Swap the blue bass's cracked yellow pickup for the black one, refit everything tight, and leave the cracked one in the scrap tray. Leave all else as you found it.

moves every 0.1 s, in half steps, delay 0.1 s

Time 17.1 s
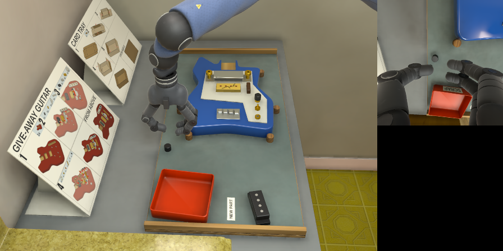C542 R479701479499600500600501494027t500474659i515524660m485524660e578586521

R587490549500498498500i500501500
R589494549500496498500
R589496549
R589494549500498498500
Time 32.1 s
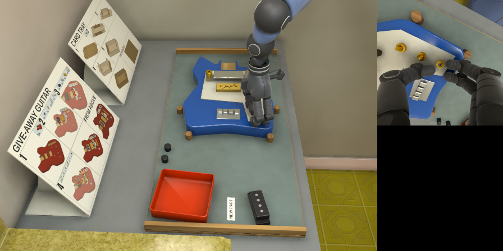C542 R540712498500600500524500403019t500479659i515520660m485520660e619594564

R500506498
R500504498
R500496496
hold
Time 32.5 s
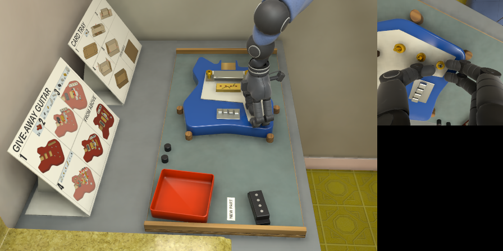C542 R540712498500600500524500403019t500478658i515520660m485520660e619595564

R502498498
hold
hold
hold
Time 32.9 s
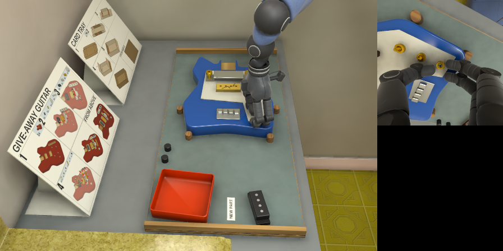C542 R540712498500600500524500403019t500479658i515520660m485520660e619595564

R500496496t500505500i500495500m500495500
R502494496
R502494498t500505500
Rt500504500i500495500m500495500
Rt500498500i500499500m500495500
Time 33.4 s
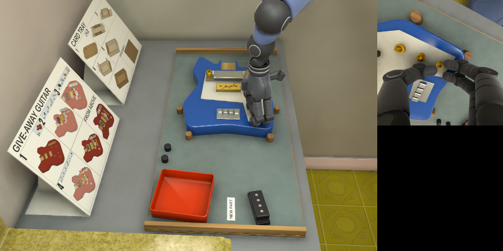C542 R540712498500600500524500403009t500483659i515515660m485514660e620594564

Ri500501500
Ri500500499m500495500
Rm500495500
Rt500502499i500498499m500500499
